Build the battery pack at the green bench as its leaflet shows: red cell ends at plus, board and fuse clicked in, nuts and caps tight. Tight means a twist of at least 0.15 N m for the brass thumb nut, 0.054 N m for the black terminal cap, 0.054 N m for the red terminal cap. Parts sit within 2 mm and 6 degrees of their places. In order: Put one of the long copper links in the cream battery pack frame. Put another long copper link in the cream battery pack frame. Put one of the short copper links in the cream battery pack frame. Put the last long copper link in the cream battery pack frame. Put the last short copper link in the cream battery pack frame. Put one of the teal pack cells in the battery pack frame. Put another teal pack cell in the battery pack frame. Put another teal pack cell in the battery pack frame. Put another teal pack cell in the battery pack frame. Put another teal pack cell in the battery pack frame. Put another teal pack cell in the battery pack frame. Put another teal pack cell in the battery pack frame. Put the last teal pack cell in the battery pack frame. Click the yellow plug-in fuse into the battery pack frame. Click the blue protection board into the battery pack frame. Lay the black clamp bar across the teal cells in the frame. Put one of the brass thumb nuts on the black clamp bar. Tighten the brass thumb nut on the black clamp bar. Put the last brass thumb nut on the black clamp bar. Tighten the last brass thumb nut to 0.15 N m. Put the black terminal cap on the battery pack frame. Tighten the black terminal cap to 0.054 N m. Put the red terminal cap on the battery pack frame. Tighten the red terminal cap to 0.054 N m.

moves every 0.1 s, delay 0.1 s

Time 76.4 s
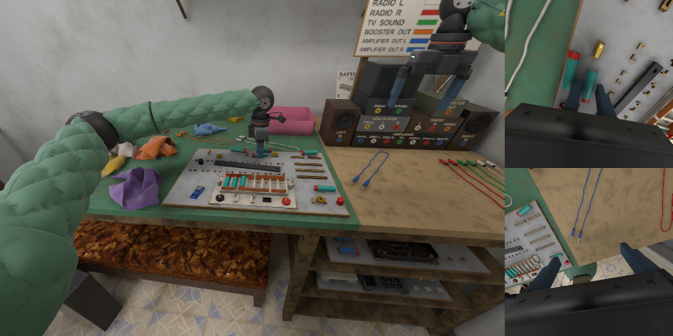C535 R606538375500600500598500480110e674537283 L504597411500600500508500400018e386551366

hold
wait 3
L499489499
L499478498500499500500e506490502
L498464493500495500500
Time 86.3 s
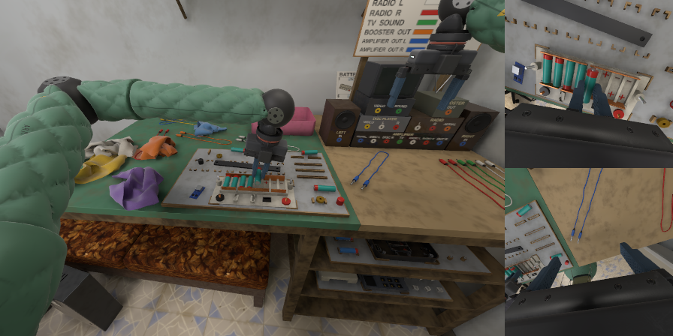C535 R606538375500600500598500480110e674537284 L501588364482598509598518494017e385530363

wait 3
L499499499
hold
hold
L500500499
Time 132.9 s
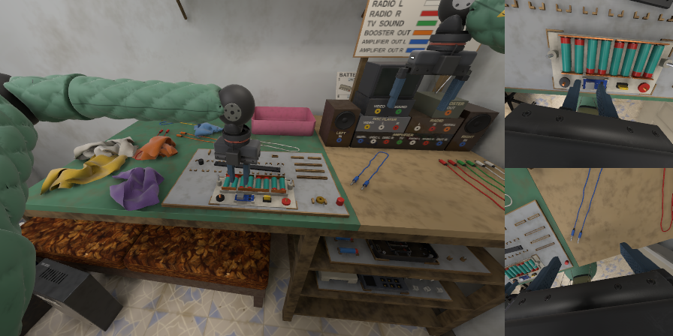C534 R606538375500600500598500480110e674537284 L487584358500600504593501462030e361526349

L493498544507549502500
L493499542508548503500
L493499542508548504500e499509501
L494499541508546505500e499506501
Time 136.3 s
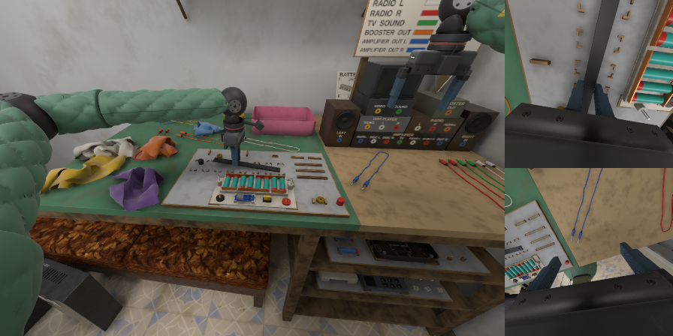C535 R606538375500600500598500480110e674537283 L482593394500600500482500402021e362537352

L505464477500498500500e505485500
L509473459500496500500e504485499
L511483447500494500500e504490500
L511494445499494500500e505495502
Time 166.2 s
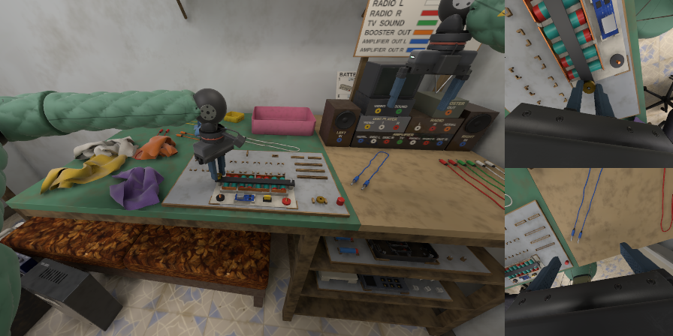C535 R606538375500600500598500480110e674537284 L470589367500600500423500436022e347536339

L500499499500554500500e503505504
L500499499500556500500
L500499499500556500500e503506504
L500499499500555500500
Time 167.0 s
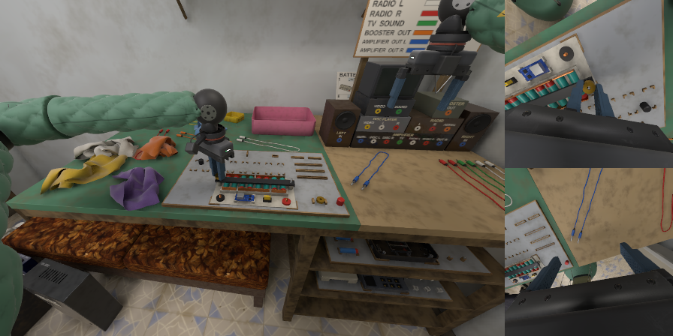C535 R606538375500600500598500480110e674537284 L470590367500600500439500579022e347540340

L500499499500517500500
hold
hold
L499498499501484500500e501497501
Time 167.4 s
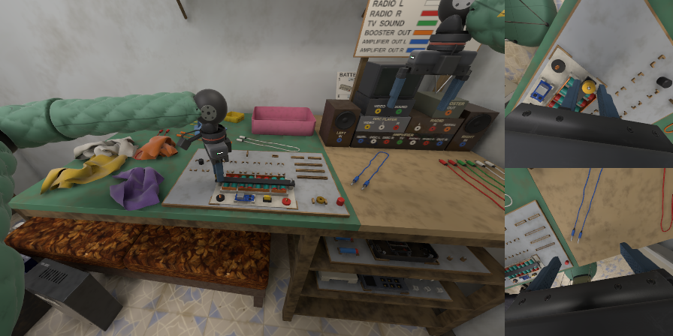C535 R606538375500600500598500480110e674537284 L470590367500600500460500592033e347541340

L499498499501462500500
L500499499500449500500e502497502
L500500499500445499500
L500498499500445500500e503496502
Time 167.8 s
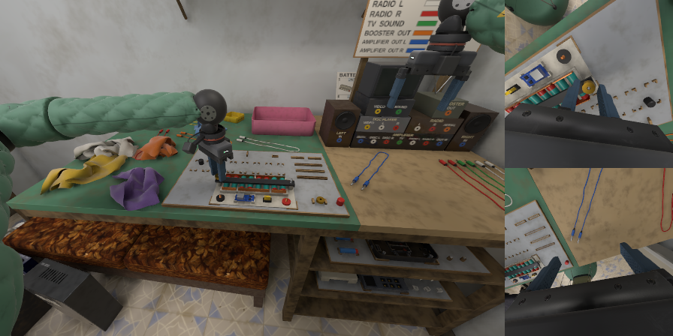C535 R606538375500600500598500480110e674537284 L470590367500600500418500557033e347539340

L500498499500445500500
L500498499500445500500e503496502
L499499499500445500500
L499498499500445500500e503497502
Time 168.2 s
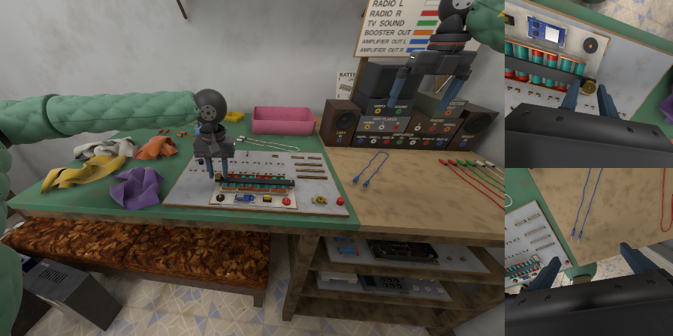C535 R606538375500600500598500480110e674537284 L470590366500600500400500491033e347537339

L500499499500445500500
L500499499500446500500e503495502
L500499499500446500500
L500498500500446500500e503496502
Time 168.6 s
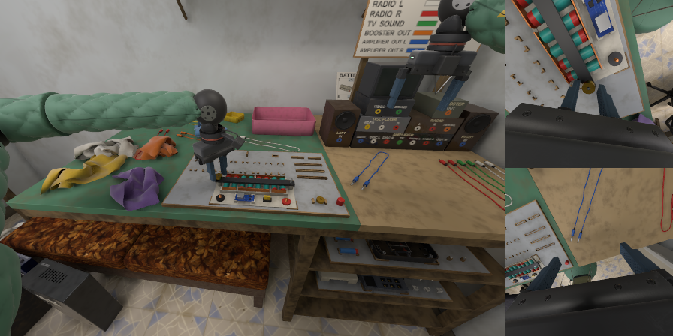C535 R606538375500600500598500480110e674537284 L470590366500600500439500421033e347535339

L500499499500446500500
L500499499500444500500e503495502
L500499499500446500500
L500498499500445500500
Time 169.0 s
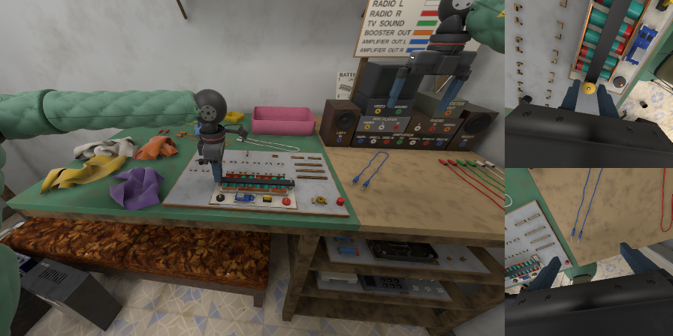C535 R606538375500600500598500480110e674537284 L470590367500600500524500403033e347533339

L499499499500446500500e502496501
L499499499500444500500
L500498499500445500500e503496502
L500498499500446500500
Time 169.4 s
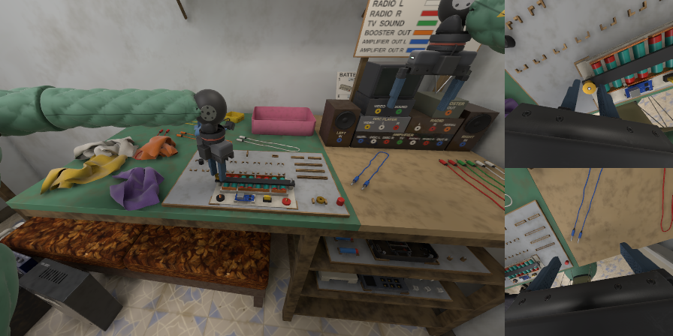C535 R606538375500600500598500480110e674537284 L470590367500600500587500450033e347530338

L500498499500446500500e504494502
L500499499500445500500
L500499499501445500500e504495502
L499499499501444500500
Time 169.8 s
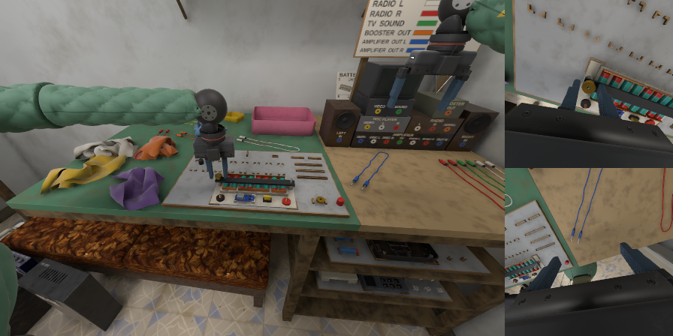C535 R606538375500600500598500480110e674537284 L470590367500600500596500527033e347528338

L500498499500444499500e503495501
L500498499500446499500
L500499499500455500467
L499499499500476500500
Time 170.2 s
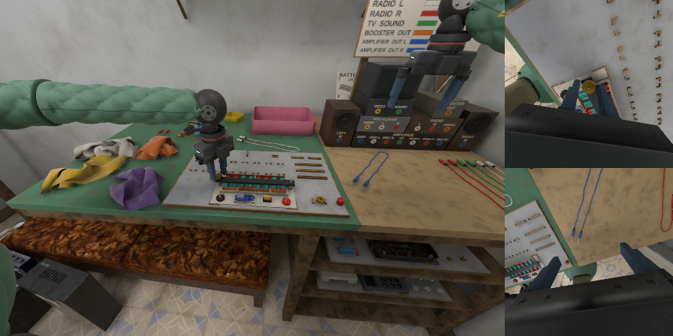C535 R606538375500600500598500480110e674537284 L470590366500600500548500588033e347526337

L499499500500493500500
hold
hold
hold
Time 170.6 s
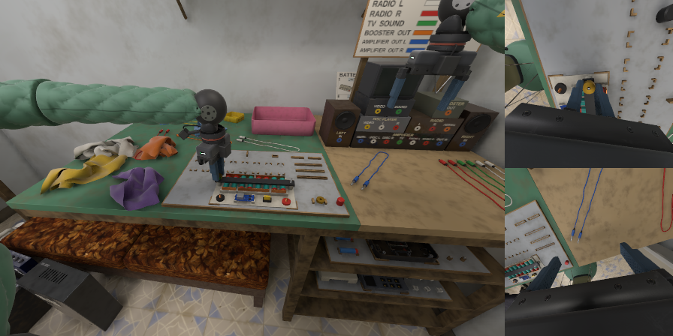C535 R606538375500600500598500480110e674537284 L470590367500600500537500593022e347526337

L500498499500522500500e503500503
L500498499500545500500
L500498499501555500500e502506504
L500498499501554500500
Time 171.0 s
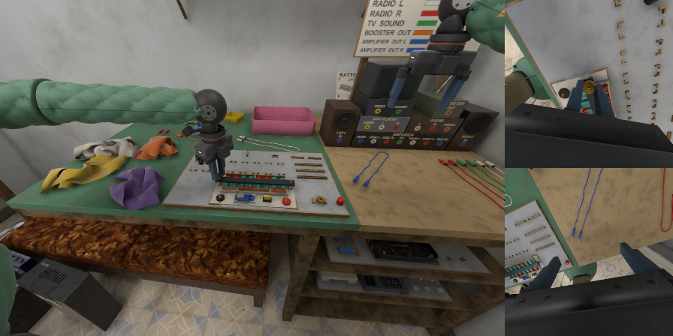C535 R606538375500600500598500480110e674537284 L470590367500600500571500570022e347527337

L500498499500555500500e502506504
L500498499500554500500
L500498499500555500500
L500498499500555500500e503505504
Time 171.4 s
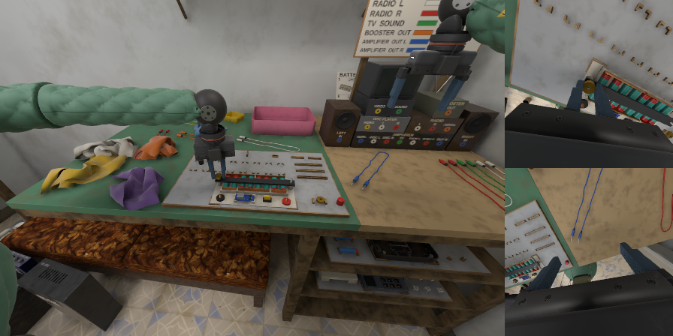C535 R606538375500600500598500480110e674537284 L470590367500600500600500499022e347530338

L500498499500556500500
L500498499500556500500
L500498499500555500500e502507504
L500498499500554500500
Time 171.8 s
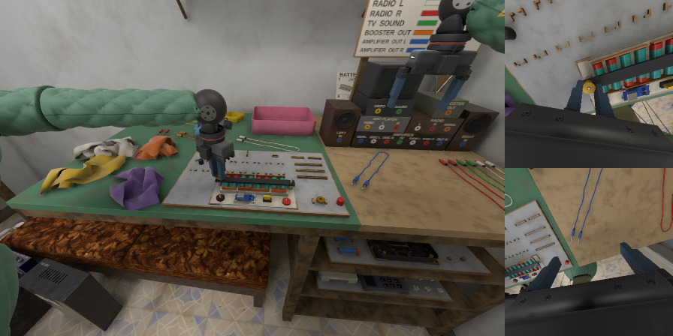C535 R606538375500600500598500480110e674537284 L470590367500600500574500433022e347532338

L500498499500554500500e503505504
L500498499500555500500
L500498499501555500500e504505504
L500498499501555500500
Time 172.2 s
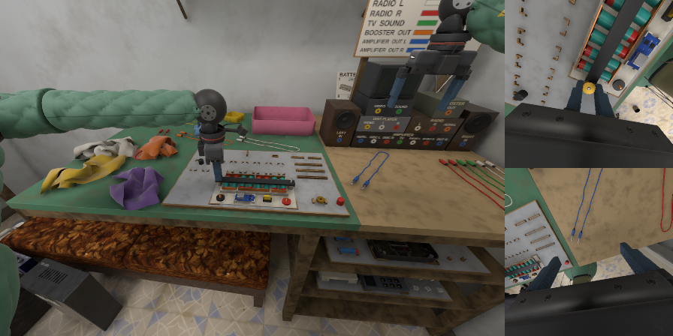C535 R606538375500600500598500480110e674537284 L470590367500600500504500400022e347533339

L500498499501556500500
L500498499500554500500e503505504
L500498499500554500500
L500499499500555500500e503506504
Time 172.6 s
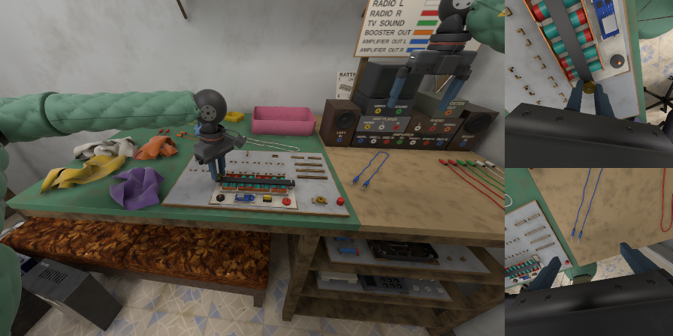C535 R606538375500600500598500480110e674537284 L470590367500600500424500435022e347536339

L499499499500556500500
L499498499501555500500e503506503
L500498499501555500500
L500498499500555500500e502503503
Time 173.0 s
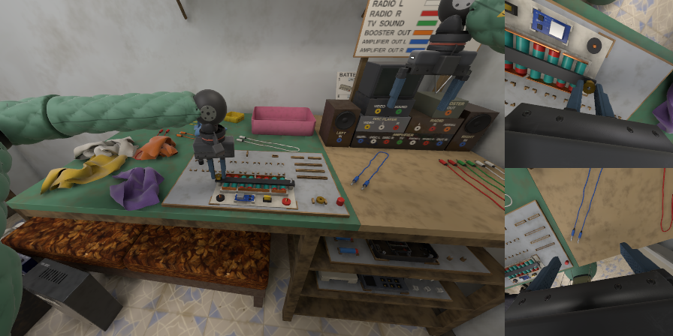C535 R606538375500600500598500480110e674537284 L470590367500600500401500511022e347538340

L500498499500554500500
L500499499500556500500
L499499499500555500514e502506503
L499498499500538500511
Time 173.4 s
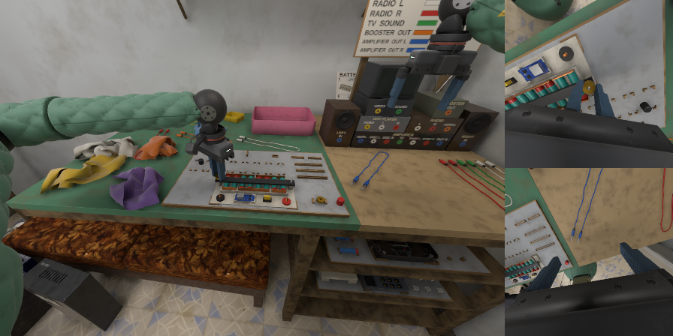C535 R606538375500600500598500480110e674537284 L470590367500600500439500579022e347540340

L500498499500517500500
L500499499
L500499499500499500500
L500499499500483500500
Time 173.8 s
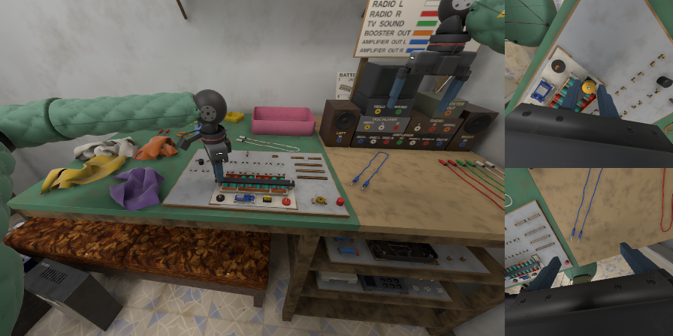C535 R606538375500600500598500480110e674537284 L470590367500600500461500592033e347540340

L500499499500462500500
L500499499500450500500e503496502
L499499499500445500500
L499498499500445500500
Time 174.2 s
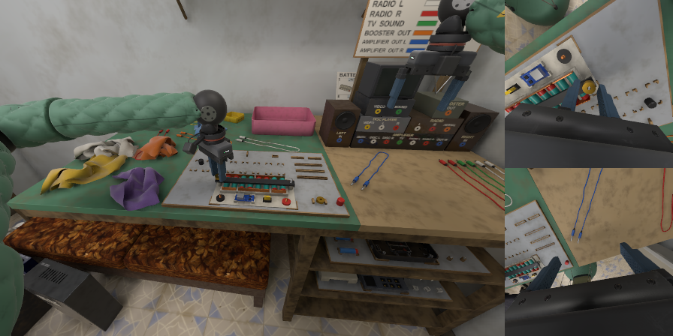C535 R606538375500600500598500480110e674537284 L470590367500600500424500565033e347539340

L500498499500445500500e503496502
L500498499500445500500
L500499499500445500500
L500499499500446500500e503496502
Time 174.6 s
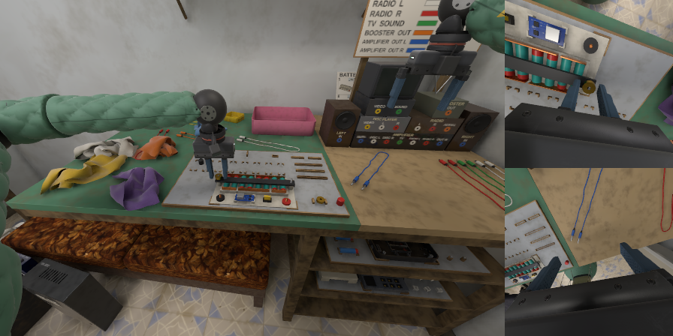C535 R606538375500600500598500480110e674537284 L470590367500600500401500490033e347537339

L500499499500446500500
L500498499500445500500
L499499499500444500500e504496502
L499499500500446500500
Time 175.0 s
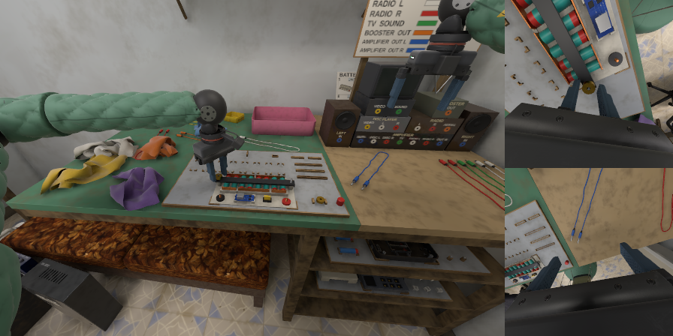C535 R606538375500600500598500480110e674537284 L470590366500600500439500421033e347536339

L500498499500445500500
L500499499500445500500e503495502
L500498499500444500500
L500498499500445500500
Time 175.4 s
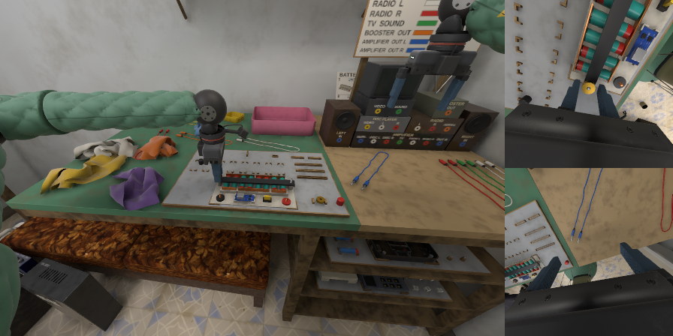C535 R606538375500600500598500480110e674537284 L470590367500600500524500403033e347532338

L500499499500445500500e502496502
L499499499500445500500
L500498499500445500500e503495502
L500499499500446500500
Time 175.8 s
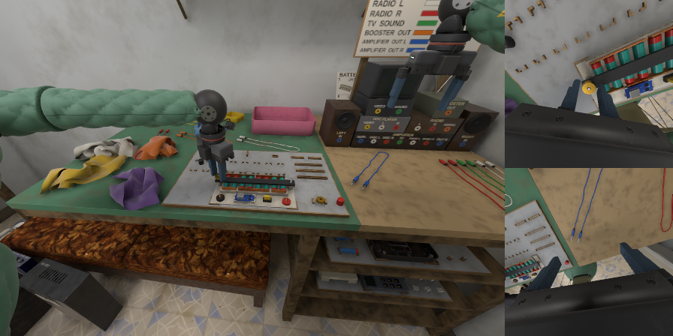C535 R606538375500600500598500480110e674537284 L470590367500600500581500442033e347531338

L500498499500445500500e503495502
L500499499500445499500
L500498499500445499500e503495501
L499499499500445500500
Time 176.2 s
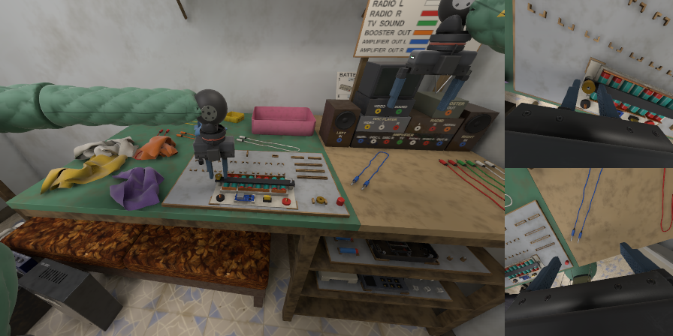C535 R606538375500600500598500480110e674537284 L470590367500600500596500528033e347528338

L499498499500446500500e504495502
L500499499500446500500
L500499499500455500467
L500499499500477500500
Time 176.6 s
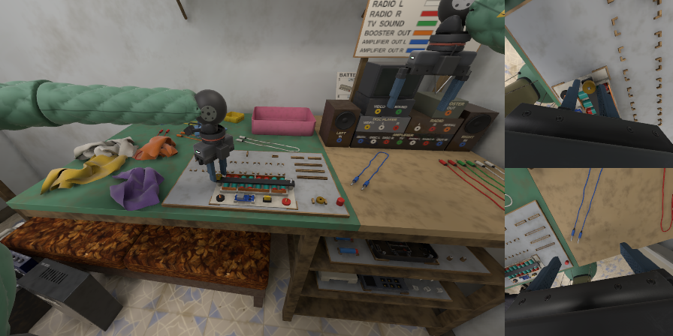C535 R606538375500600500598500480110e674537284 L470590366500600500555500583033e347527337

L499498499501493500500
hold
L499498499500500500500
hold
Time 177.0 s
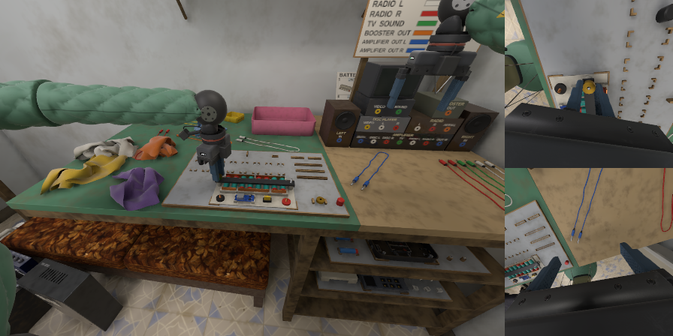C535 R606538375500600500598500480110e674537284 L470590366500600500537500593022e347526337

hold
hold
L500499499500523500500e503500503
L500499499500546500500
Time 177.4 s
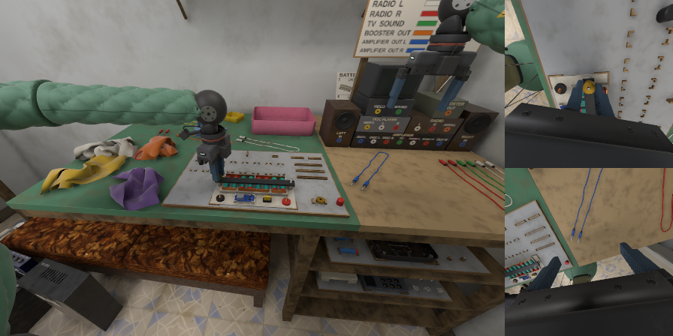C535 R606538375500600500598500480110e674537284 L470590366500600500539500592022e347526337

L500499499500557500500
L500499499500557500500e502506504
L500499499500556500500
L500499499500557500500
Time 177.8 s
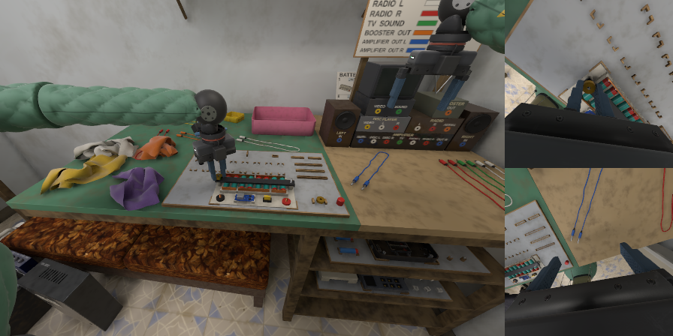C535 R606538375500600500598500480110e674537284 L470590366500600500594500535022e347528338

L500499499500557500500e501508504
L500499499500556500500
L500499499500556500500e502506504
L500499499500557500500
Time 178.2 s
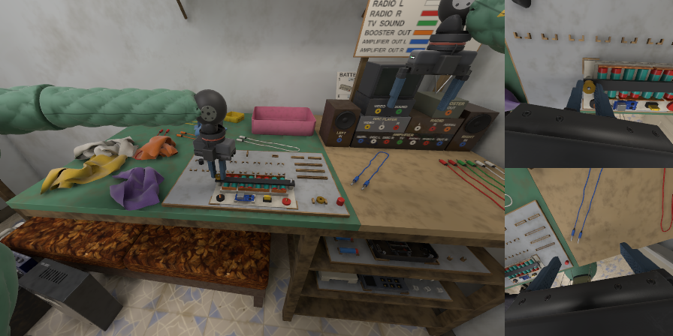C535 R606538375500600500598500480110e674537284 L470590366500600500589500454022e347531338

L500499499500557500500e503506504
L500499499500556500500
L500499499500557500500e503506504
L500499499500557500500
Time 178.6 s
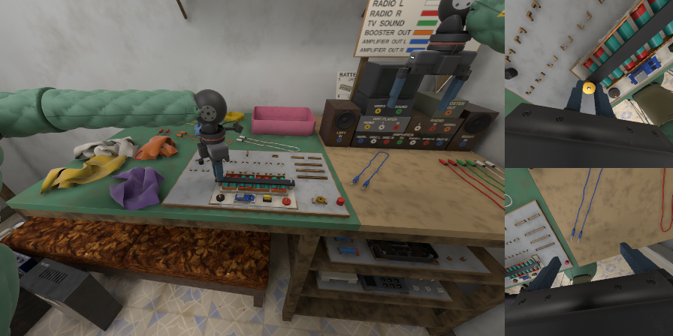C535 R606538375500600500598500480110e674537284 L470590366500600500536500407022e347533339

L500499499500557500500e503506504
L500498499500556500500
L500498499500557500500e503506504
L500498499500557500500
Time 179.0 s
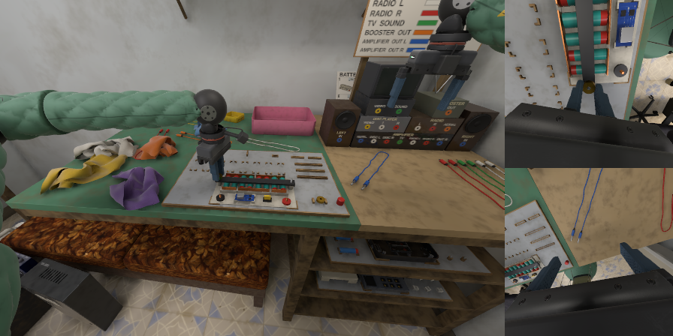C535 R606538375500600500598500480110e674537284 L470590367500600500455500411022e347535339

L500499499500557500500e503506504
L500499499500557500500
L500499499500553500500e501504503
L500499499500535500500
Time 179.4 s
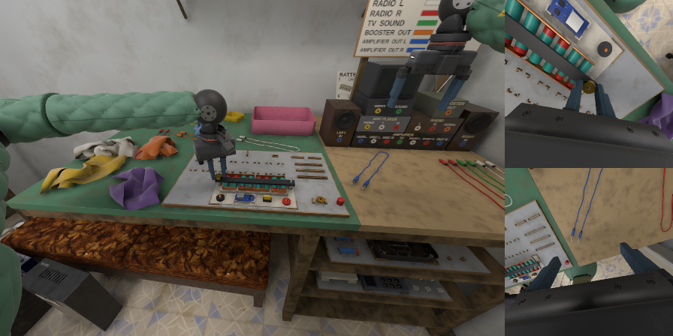C535 R606538375500600500598500480110e674537284 L470590367500600500402500482024e347537339

L500498499501514500500
hold
hold
L500498499500519500500
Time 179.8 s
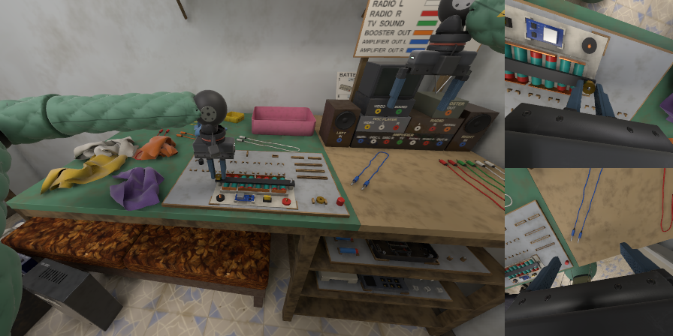C535 R606538375500600500598500480110e674537284 L470590366500600501400500503022e347537339

L500498499500535500500
L499499499500528500500
L499499499
hold
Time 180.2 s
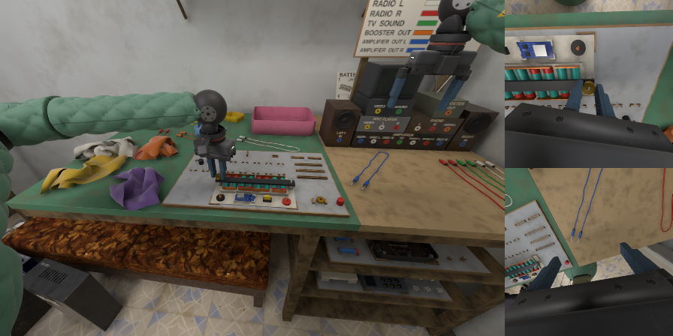C535 R606538375500600500598500480110e674537284 L470590366500600501406500535023e347539340

hold
hold
L500499499500501500515
L500499499500501500509
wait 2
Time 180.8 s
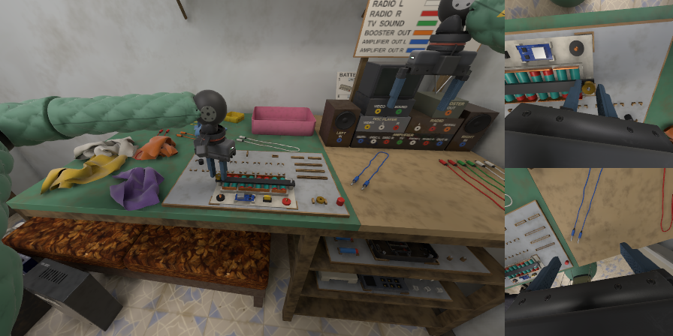C535 R606538375500600500598500480110e674537284 L470590367500600500407500537035e347539340

L500498499500500500500
hold
hold
L499495499
L501490499500499500500
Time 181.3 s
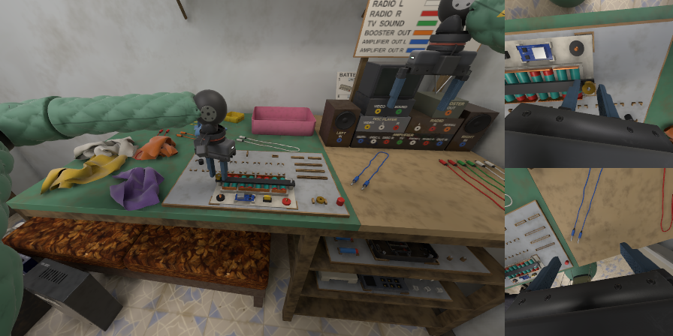C535 R606538375500600500598500480110e674537284 L470590366500600500407500537032e347539340

L508484497500494500500e509491507
L518482495500486500500e519487514
L535487491500473500500e534486525
L550495487500462500500e546485533
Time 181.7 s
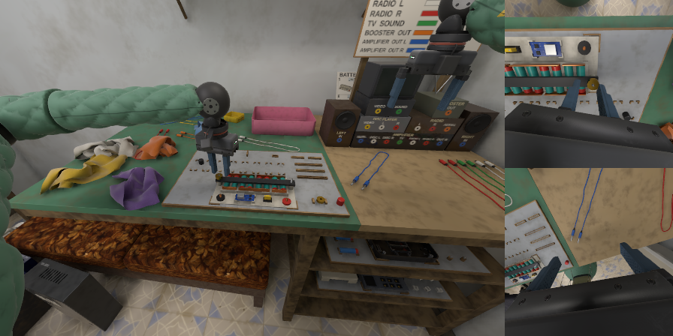C535 R606538375500600500598500480110e674537284 L475584365500600500403500523032e354534345

L558499484500457500500e555484536
L558498484500456500500e556484533
L559498484500455499500e561485531
L558499484500455499500e561485527
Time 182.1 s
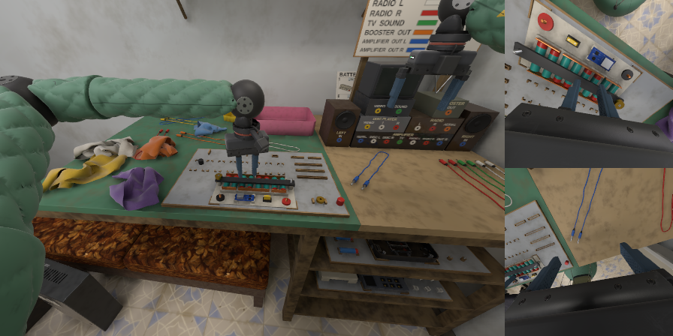C535 R606538375500600500598500480110e674537284 L499584359500600500408500462032e376525358

L560499484500452499500e565482524
L560499484500452500500e566482520
L562498483500452500500e569483517
L562498483500452499500e569483512
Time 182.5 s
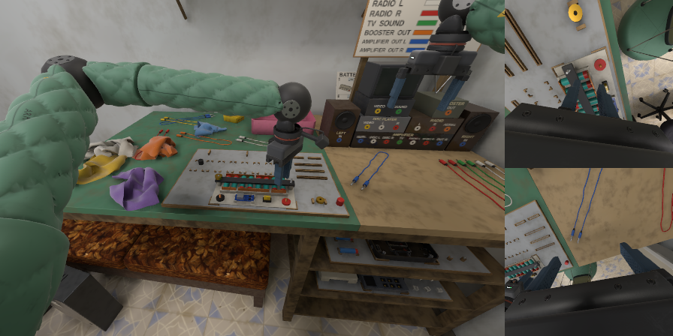C535 R606538375500600500598500480110e674537284 L525584353499600500454500411032e405516367

L552504487501459499500
L539514490501468499500
L521519494500481499500
L508518497500492499500
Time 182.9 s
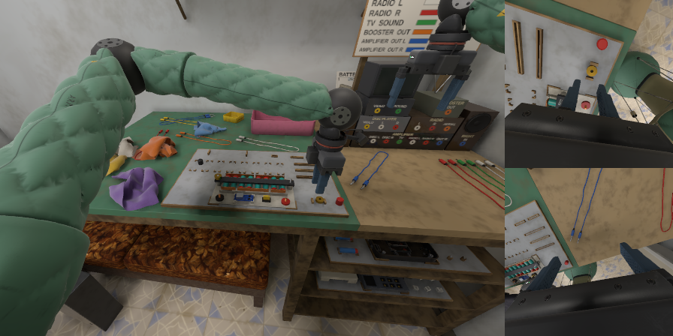C535 R605538375500600500598500480110e673537284 L545588348499600500506501400032e423513370

L499512499
L498505499
hold
L500499499
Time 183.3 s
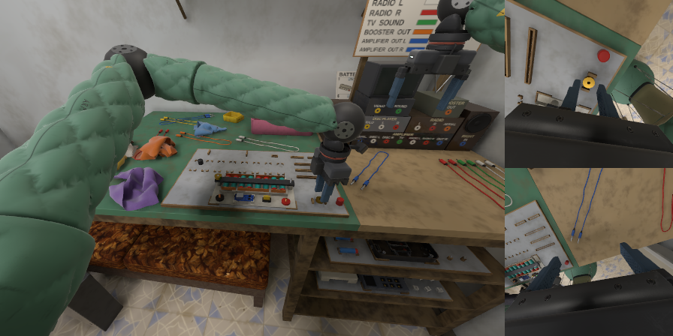C535 R605538375500600500598500480110e673536284 L546593348500600500510500400032e425515370

hold
hold
hold
hold
hold
